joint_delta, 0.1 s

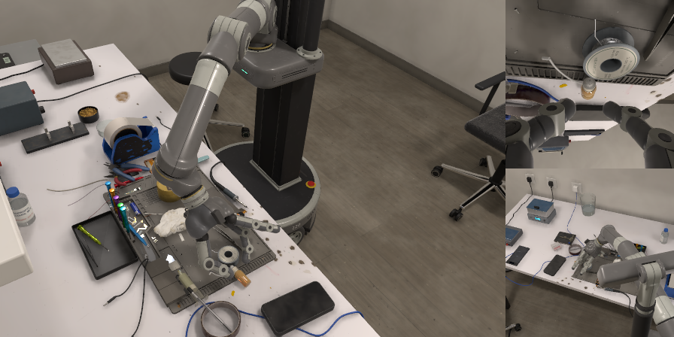R joints -44 72 -7 43 -108 -69 25, 571 663 57, -21 61 -76, -97 -20 10, 32, tips 0 -29 176, 30 124 157, 0 26 178, -30 124 158. Torso joints 683. Camera 913 1159 905, -45 -59 -67, -82 57 5

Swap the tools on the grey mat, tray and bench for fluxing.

R495522499478501507501499t500499500i500500500m500500500r500501499
